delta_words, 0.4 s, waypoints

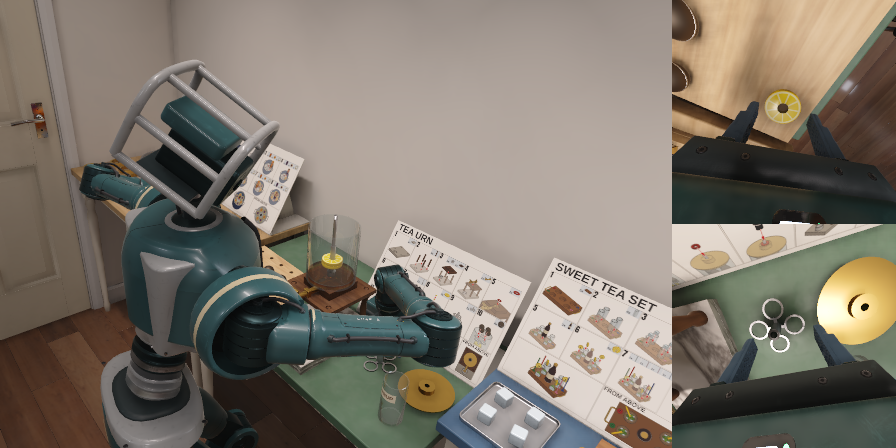R 193 830 985, 10 99 10, 69 1 -73, 80. L -330 849 1324, 0 100 -1, -52 0 -85, 68. Base. Camera 907, 3 45 89, 100 -7 0

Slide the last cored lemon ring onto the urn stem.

R right 0 L down 12 away 1 tipaway 0
